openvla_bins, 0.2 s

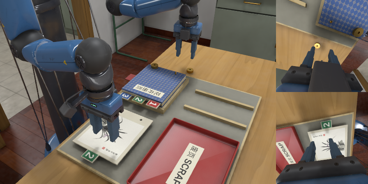R -84 103 650, 4 80 60, -84 -30 45, 45. L 186 -150 969, 4 80 60, -91 -21 35, 46. Base. Camera 558, -4 -80 -60

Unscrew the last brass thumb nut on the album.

128 128 128 128 128 128 121 106 132 124 131 197 179 126 128 128 128
